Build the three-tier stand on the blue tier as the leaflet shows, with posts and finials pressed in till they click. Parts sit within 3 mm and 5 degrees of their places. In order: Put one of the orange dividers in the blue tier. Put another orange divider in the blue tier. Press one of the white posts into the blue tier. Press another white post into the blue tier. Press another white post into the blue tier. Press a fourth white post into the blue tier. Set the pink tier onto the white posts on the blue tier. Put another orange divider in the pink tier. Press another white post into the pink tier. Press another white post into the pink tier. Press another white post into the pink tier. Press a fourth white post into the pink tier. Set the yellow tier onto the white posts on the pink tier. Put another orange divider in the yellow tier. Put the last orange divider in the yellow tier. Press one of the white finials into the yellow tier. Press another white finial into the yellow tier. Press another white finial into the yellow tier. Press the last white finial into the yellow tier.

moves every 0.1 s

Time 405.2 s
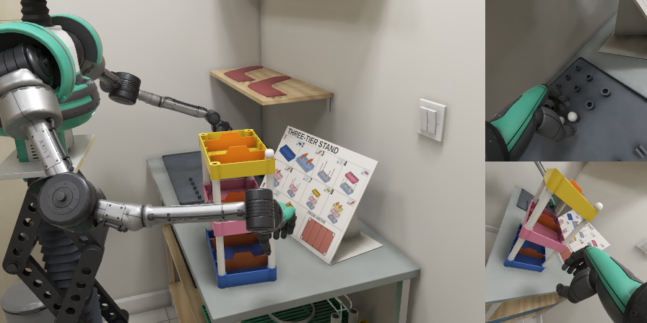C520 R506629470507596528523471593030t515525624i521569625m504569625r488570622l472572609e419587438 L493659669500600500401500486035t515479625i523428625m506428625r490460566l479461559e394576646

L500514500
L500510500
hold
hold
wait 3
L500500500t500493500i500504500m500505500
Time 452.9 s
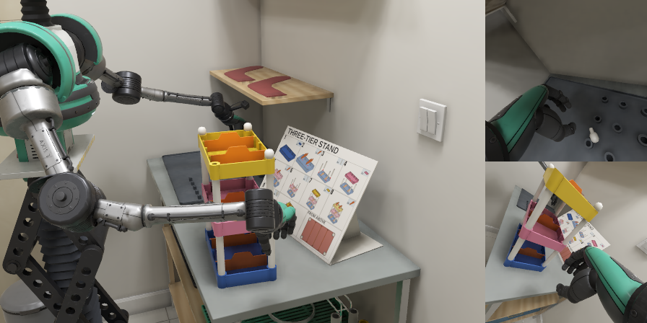C520 R506629470507596528523471593030t515525624i521569625m504569625r488570622l472572609e419586438 L495642693520598496461504408030t515476625i524431626m507431626r490460566l478461559e396575646

hold
R500501500 L500501500
R500506500e500508503 L500506500e501510496
R500515500e501518505 L499515500e501525492
R499524500e501527506 L499525499499500501500e501536489
R500526500e501530506 L500527500e502539489
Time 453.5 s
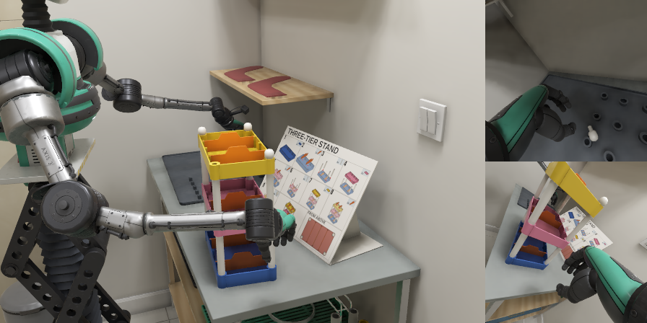C520 R506635470507596529523471593030t515525624i521569625m504569625r488570622l472572609e419592440 L495648693520598496461504408030t515476625i524431626m507431626r490460566l478461559e397583643

R501524500e501529504 L500525500e502537489
R501520500e501526503 L499520500e500535490
R500512500e500522501 L499512500e499530492
R499503500e500512501 Le500518493
hold
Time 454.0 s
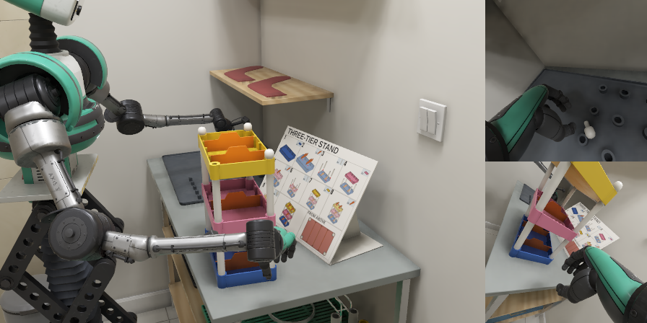C520 R506644470507596528523471593030t515525624i521569625m504569625r488570622l472572609e419605442 L495657693520598496461504408030t515476625i524431626m507431626r490460566l478461559e397600638

hold
hold
hold
L502505500
L503510500501500499500
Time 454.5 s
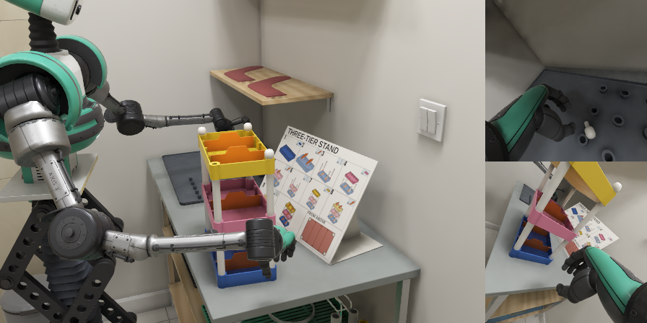C520 R506643470507596528523471593030t515525624i521569625m504569625r488570622l472572609e419604442 L495657693520598496461504408030t515476625i524431626m507431626r490460566l478461559e398599637

R500500500 L503514500
L502515501
L502515501
L501514500
L500512499
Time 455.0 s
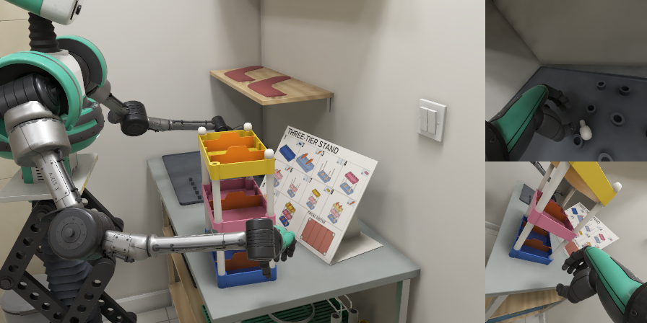C520 R506643470507596528523471593030t515525624i521569625m504569625r488570622l472572609e419604442 L496664693521598496461505408030t515476625i524431626m507431626r490460566l478461559e402599635

L500508500
L500505500
hold
hold
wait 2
L501501500500501500500
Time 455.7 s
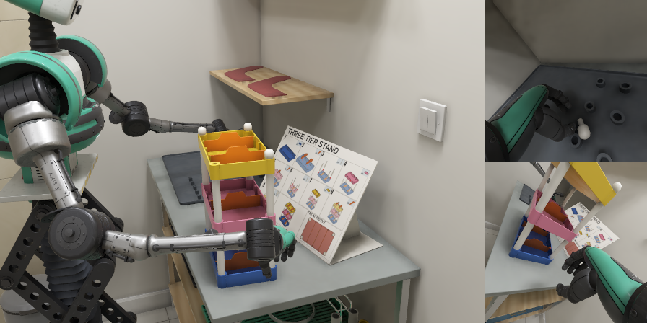C520 R506643470507596528523471593030t515525624i521569625m504569625r488570622l472572609e419604442 L496667693521598497461505408030t515476625i524431626m507431626r490460566l478461559e403599634

L503502500
L505501499
L506500498
L506500497
L506500497
